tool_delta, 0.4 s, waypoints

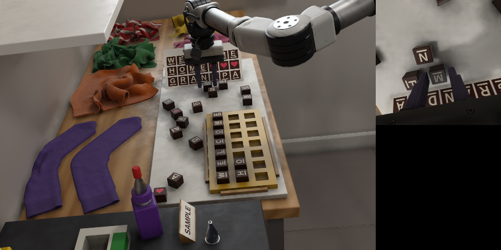R -21 633 1217, 0 100 0, -100 0 1, 34. Camera 671, -7 54 84, 99 12 0

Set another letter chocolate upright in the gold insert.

R500500503501500500489
